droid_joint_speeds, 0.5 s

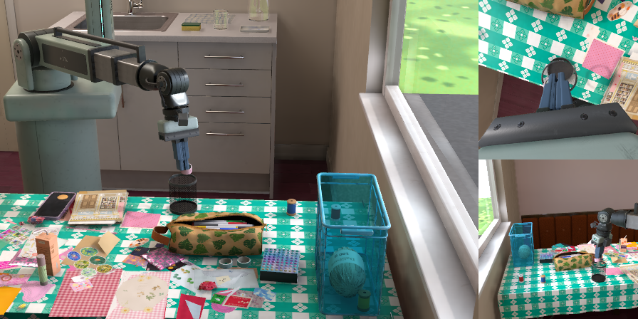R joints -39 92 83 83 -3 -81 -163, 611 433 133, 19 8 -98, 37 -93 0, 3. Camera 2239 444 828, -92 8 -39, 8 100 0

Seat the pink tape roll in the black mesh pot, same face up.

[0.00, -0.10, 0.001, 0.001, 0.00, 0.10, 0.01, 0.95]
